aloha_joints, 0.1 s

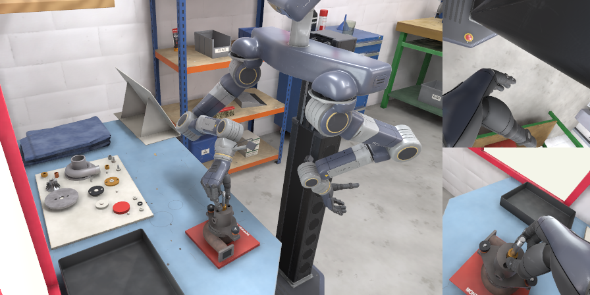R joints 21 41 -91 116 14 -78 73, 347 97 150, -6 32 -94, 95 32 4, 6, tips 15 32 124, 15 62 125, 7 45 63, -10 43 56, -22 42 51. L joints -17 -63 -17 120 0 -103 0, -148 185 60, -91 39 -14, -2 29 96, 96, tips 15 12 123, 21 -106 124, 4 -106 125, -13 -107 122, -28 -104 102. Torso joints 585. Base. Camera 825 841 869, -46 -73 -50, -86 51 3
[-0.299, -1.092, -0.302, 2.092, -0.009, -1.800, 0.007, 1.00, 0.015, 0.012, 0.123, 0.021, -0.106, 0.124, 0.004, -0.106, 0.125, -0.013, -0.107, 0.122, -0.028, -0.104, 0.102, 0.362, 0.722, -1.580, 2.022, 0.238, -1.356, 1.274, 0.06, 0.015, 0.032, 0.124, 0.015, 0.062, 0.125, 0.007, 0.045, 0.063, -0.010, 0.043, 0.056, -0.022, 0.042, 0.051, 0.585, 0.000, 0.000, 0.000]

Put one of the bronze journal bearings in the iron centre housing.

[-0.299, -1.092, -0.302, 2.093, -0.009, -1.800, 0.006, 1.00, 0.015, 0.012, 0.123, 0.021, -0.106, 0.124, 0.004, -0.106, 0.125, -0.013, -0.107, 0.122, -0.028, -0.104, 0.102, 0.363, 0.721, -1.581, 2.022, 0.236, -1.355, 1.274, 0.09, 0.015, 0.030, 0.124, 0.015, 0.064, 0.125, 0.007, 0.045, 0.063, -0.010, 0.043, 0.056, -0.021, 0.042, 0.051, 0.585, 0.000, 0.000, 0.000]
